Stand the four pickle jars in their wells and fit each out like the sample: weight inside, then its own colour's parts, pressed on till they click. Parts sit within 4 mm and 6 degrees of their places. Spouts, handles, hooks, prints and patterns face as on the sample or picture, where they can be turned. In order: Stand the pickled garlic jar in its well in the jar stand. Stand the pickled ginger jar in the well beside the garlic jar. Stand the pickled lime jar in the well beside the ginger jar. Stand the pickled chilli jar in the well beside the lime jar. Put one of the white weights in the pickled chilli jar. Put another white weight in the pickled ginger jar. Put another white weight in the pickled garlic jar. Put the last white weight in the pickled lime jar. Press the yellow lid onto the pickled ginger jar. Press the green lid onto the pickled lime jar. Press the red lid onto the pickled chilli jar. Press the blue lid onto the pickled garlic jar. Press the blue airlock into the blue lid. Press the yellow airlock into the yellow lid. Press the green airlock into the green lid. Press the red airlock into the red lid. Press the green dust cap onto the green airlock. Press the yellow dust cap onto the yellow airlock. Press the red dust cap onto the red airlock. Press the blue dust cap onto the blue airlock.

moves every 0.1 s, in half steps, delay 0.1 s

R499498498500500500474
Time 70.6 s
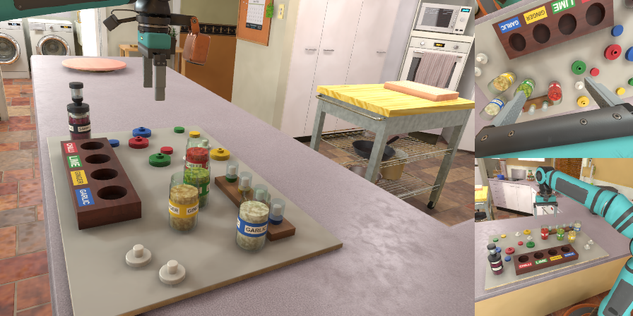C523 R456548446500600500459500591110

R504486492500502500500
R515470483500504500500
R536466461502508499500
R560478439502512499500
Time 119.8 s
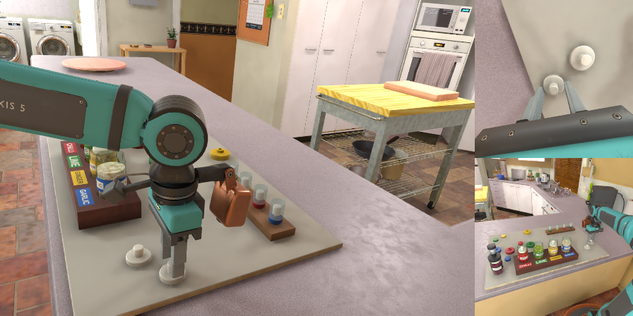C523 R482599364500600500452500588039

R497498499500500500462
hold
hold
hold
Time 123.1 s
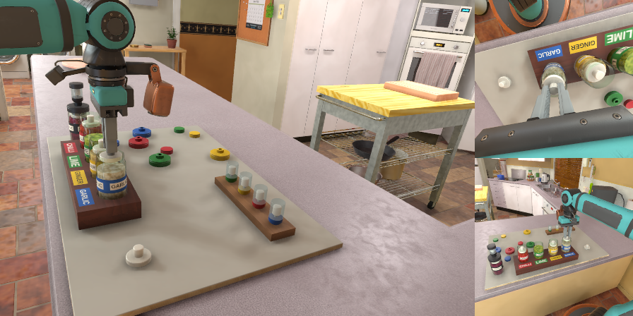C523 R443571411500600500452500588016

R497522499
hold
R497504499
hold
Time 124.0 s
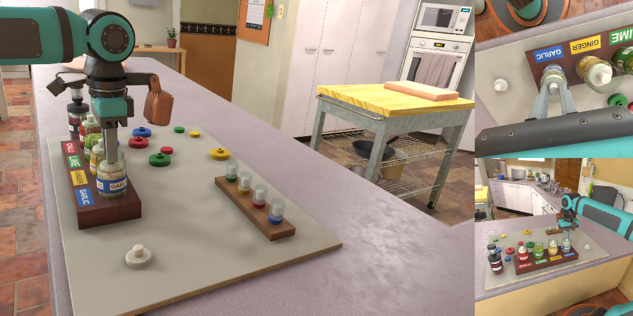C523 R443575411500600500453500588021

R497484499
R497458499
R503440491
R514436471
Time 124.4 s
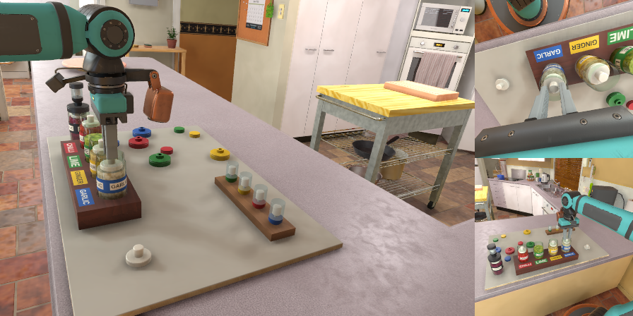C523 R443572411500600501453500588021

R530460445
R545492418
R557526400500500500517
R561548392
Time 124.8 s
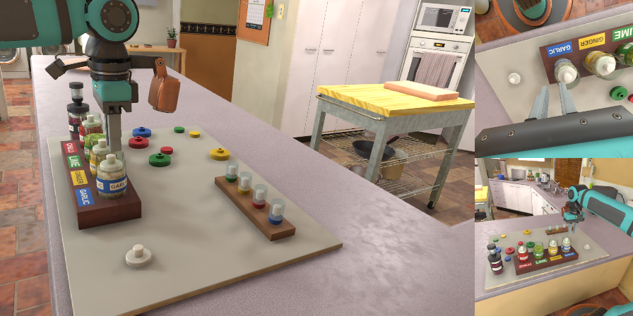C523 R448566402500600501453499588021

R563560391
R561568392
R559578399
R553590408
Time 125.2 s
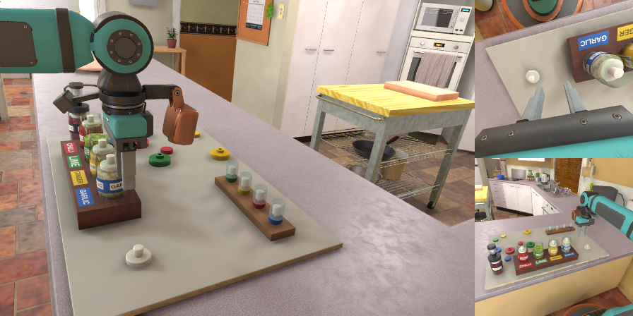C523 R458576385499600501453498588038

R541594426
R528590449
R514570471
R505542487
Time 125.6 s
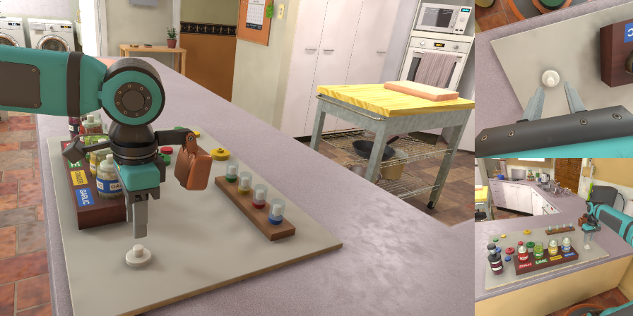C523 R465590373499600501453499588038

hold
hold
hold
R498512501
R498524501
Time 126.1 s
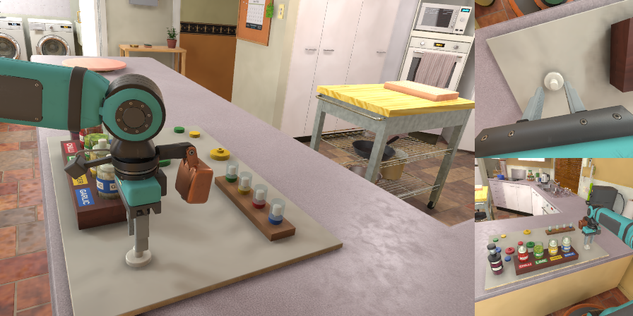C523 R466594372500600501453499588038

R497530499
R499524498
R499512498499500498500
hold
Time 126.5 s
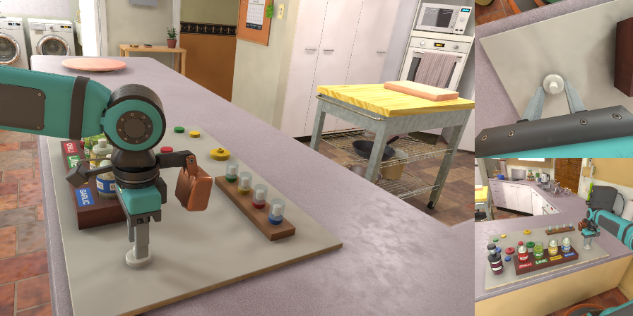C523 R466598372500600501453499588038

hold
R497498499500500500462
hold
hold
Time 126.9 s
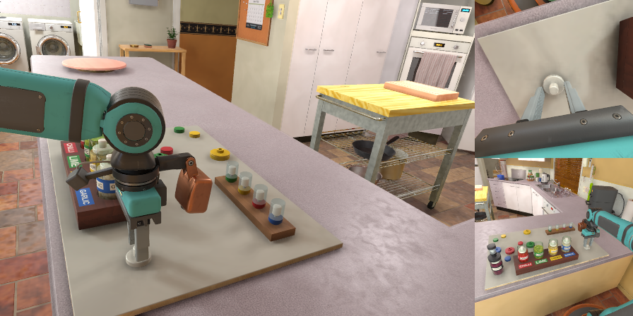C523 R466599372500600500453500588036

hold
R497494499
R497470499
R497438499
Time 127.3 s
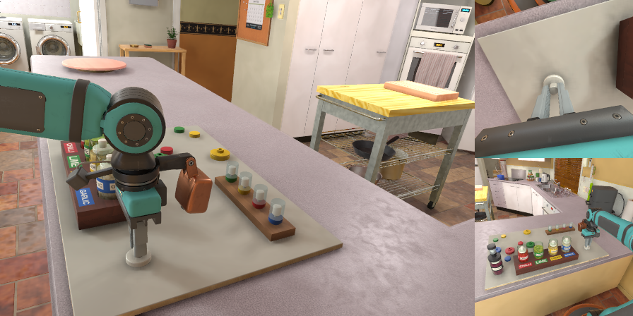C523 R466599372500600500453500588016

R499400498
R498374501
R490364514
R480366531
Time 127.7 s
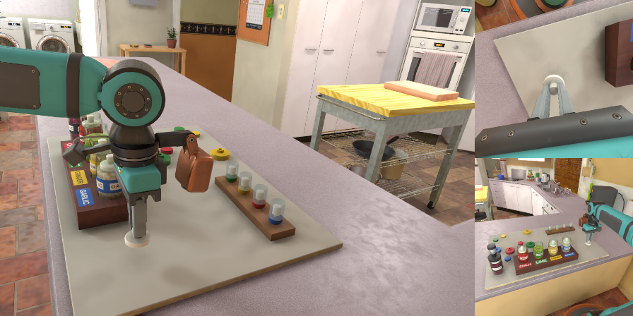C523 R466586372500600500453500588016

R463386559
R449410584
R437440606
R430464617
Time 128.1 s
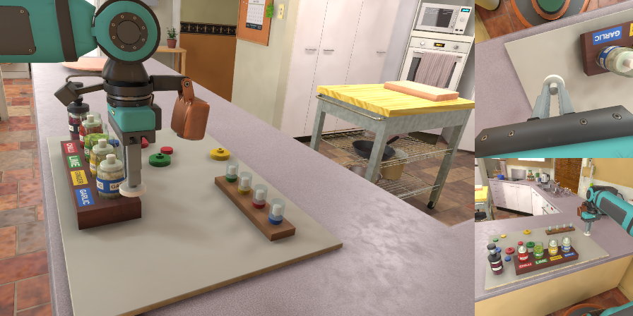C523 R461567380501600500453501588016

R427480623
R426490624
R425492627
R425494627
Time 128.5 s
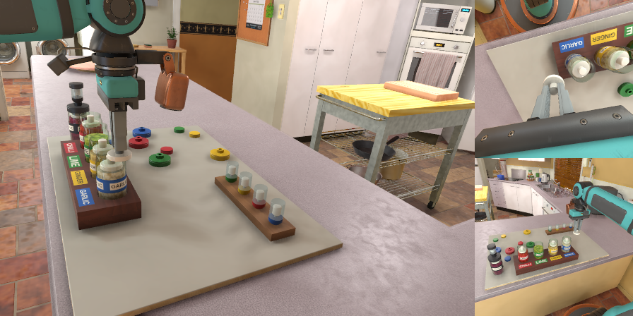C523 R450562399501600499453501588016

R425494627
R424494626
R425494627
R425496627
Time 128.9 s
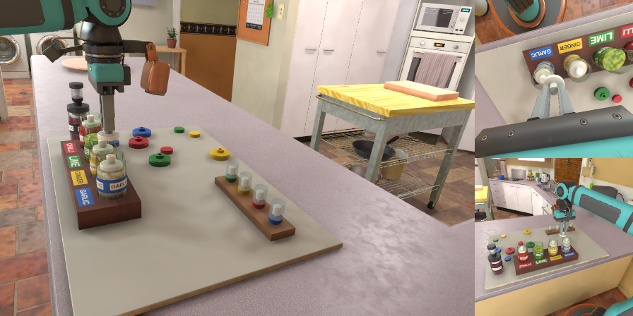C523 R439561420501600499453501588016

R427500626
R428506620
R438516601
R451524577
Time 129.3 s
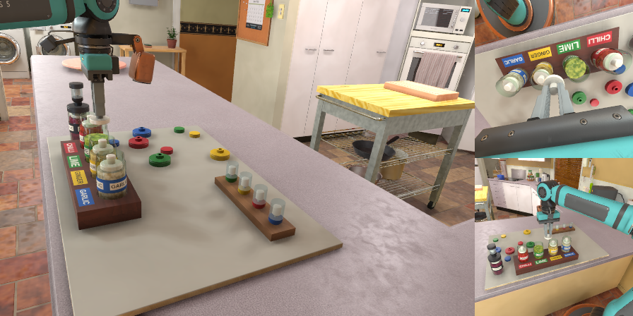C523 R427560440501600500453501588016

R471522547
hold
R495504506
hold
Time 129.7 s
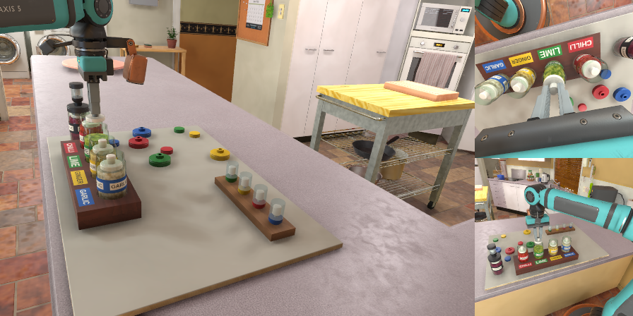C523 R421564450500600500453500588016

hold
R498508497
R499516496
R499528496
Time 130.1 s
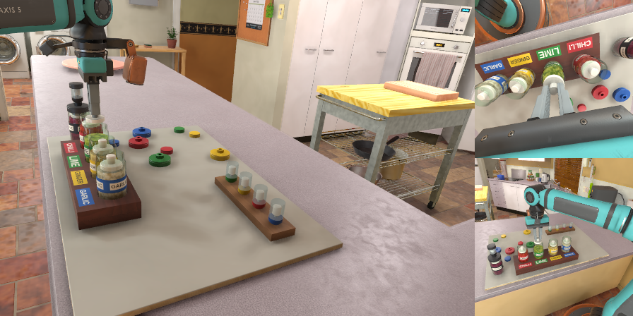C523 R421565450500600500453500588016

R499534496
R499540498
R499540498
R499534498
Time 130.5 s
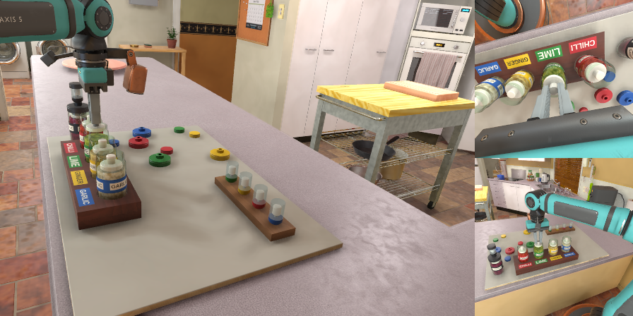C523 R421571450500600500453500588016

R499522498
hold
hold
R499500498
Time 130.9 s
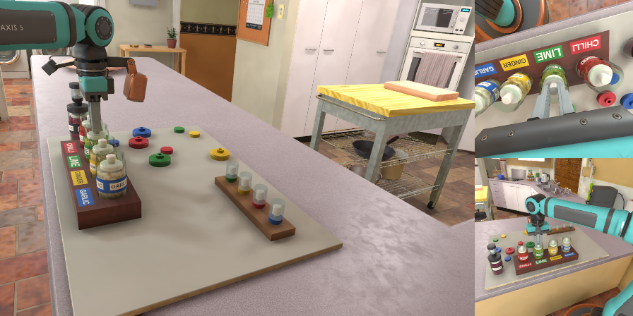C523 R421575450500600500453500588016

hold
hold
R499500498500498500510
R499500498500498500505
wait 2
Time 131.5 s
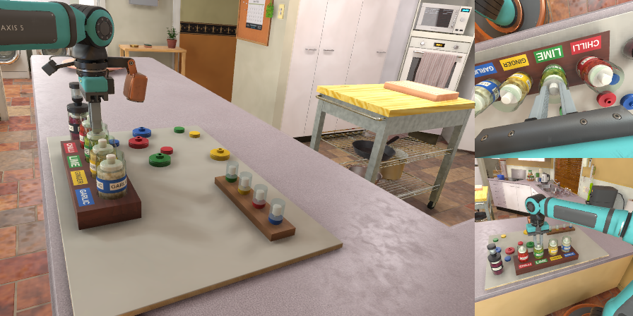C523 R421575450500600500452500588021

R499484498
R499456498
R508436504
R526432513
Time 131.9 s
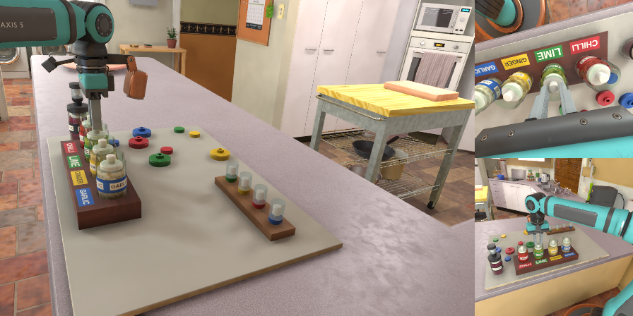C523 R421572450500600500452500588021

R555452530500500500523
R586482547
R606510558
R615530564
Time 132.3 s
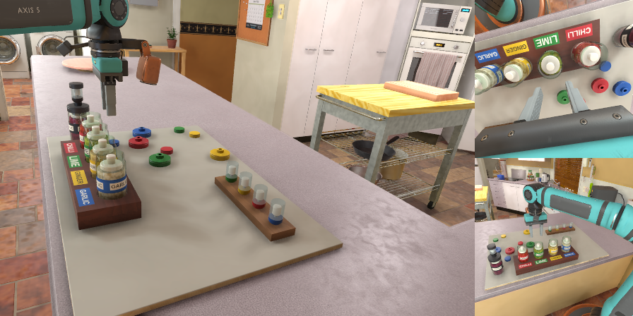C523 R430565455500600500452500588044

R616540563
R616542563
R615544561
R616544563
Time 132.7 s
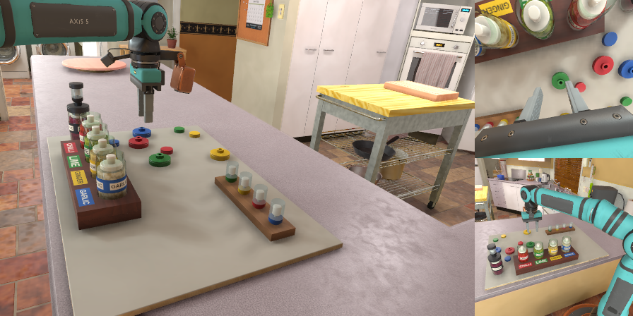C523 R450571466500600500452500588044

R615546561
R616546563
R615546561
R614546562
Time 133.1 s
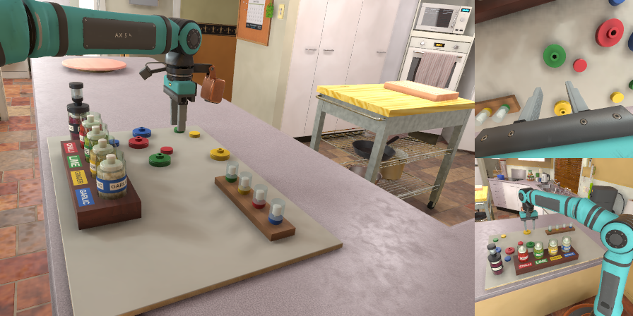C523 R469579477500600500452500588044

R614548562
R613550561
R600554553
R579554540
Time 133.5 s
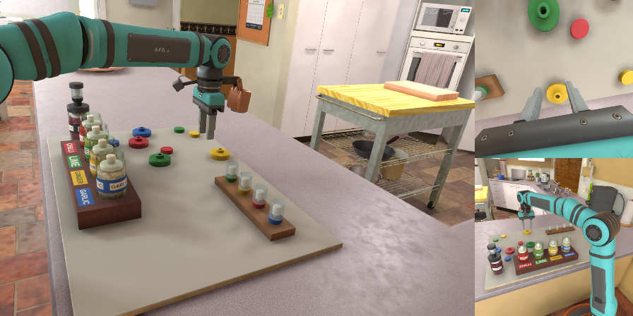C523 R488587487500600500452500588044

R549544525
R525524512
hold
hold
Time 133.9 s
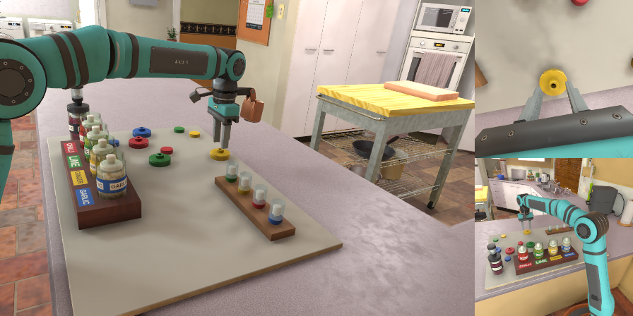C523 R496594492500600500452500588044

hold
R499514496
R499528496
R499534496
R501524497
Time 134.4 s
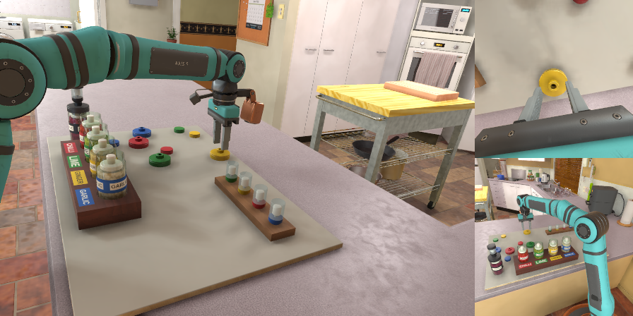C523 R496596492500600500452500588044

R501512497
hold
hold
R498496497500502500460
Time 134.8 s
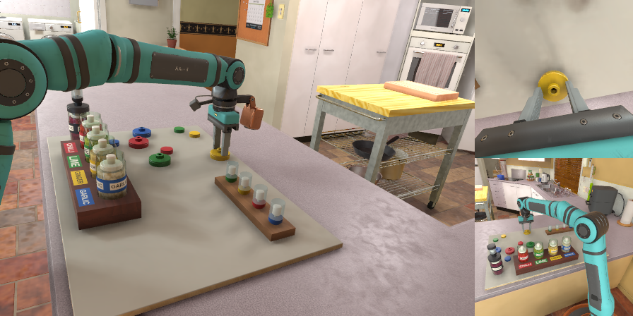C523 R497600492500600500452500588044

R498496497500502500460
R498496497500500500465
hold
R498492497
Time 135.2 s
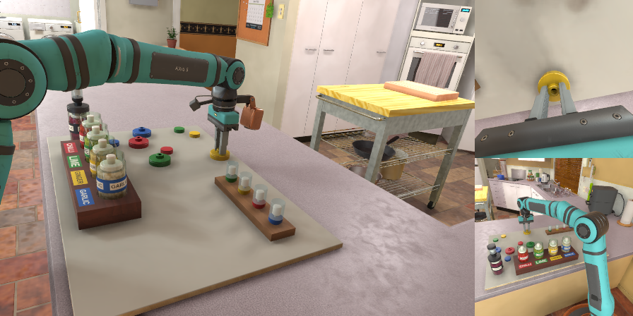C523 R496600492500600500452500588020

R494470495
R485442486
R463420465
R439412440
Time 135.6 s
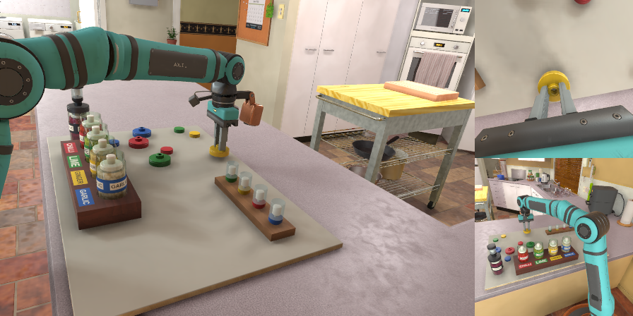C523 R495595491500600500452500588020

R418418420502500499500
R407428411
R404440406504500495500
R404446406504500492500
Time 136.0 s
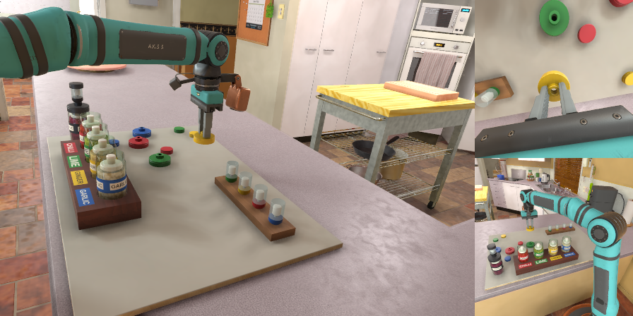C523 R483582479501600500452500588020

R402448405505500489500
R401448406506500488500
R401448406506500488500
R402448405506500488500
